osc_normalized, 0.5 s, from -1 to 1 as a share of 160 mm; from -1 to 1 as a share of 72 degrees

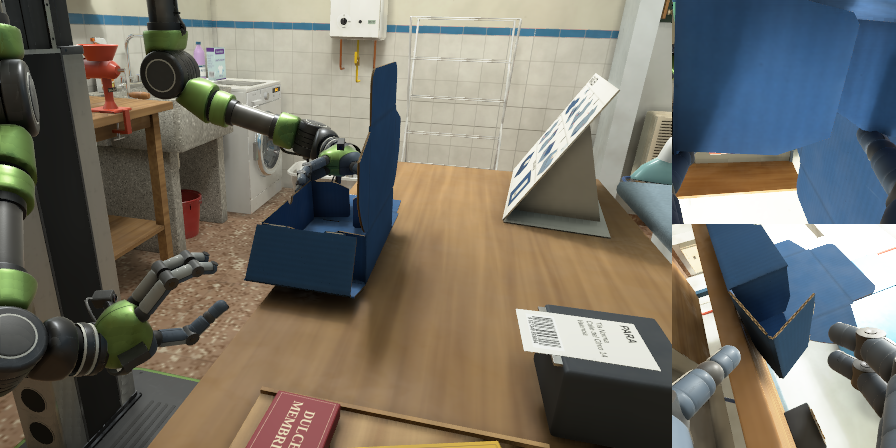R 419 -274 887, 59 76 27, -2 -33 94, 66, tips 0 -42 145, 12 41 147, -12 41 146. L 506 47 941, 19 -97 -17, 98 19 0, 114, tips 0 65 146, 12 -68 146, -12 -64 147. Base. Camera 715 -779 1206, -23 90 -37, 97 25 3

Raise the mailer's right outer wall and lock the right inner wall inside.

[0.000, 0.000, 0.000, 0.000, 0.000, 0.000, -0.04, 0.000, 0.000, 0.000, 0.000, 0.000, 0.000, 0.000, 0.000, 0.000, 0.000, 0.000, -0.003, 0.000, 0.000, 0.000, -0.29, 0.000, -0.104, 0.015, 0.000, 0.086, 0.013, 0.000, 0.086, 0.012, 0.000, 0.000, 0.000]
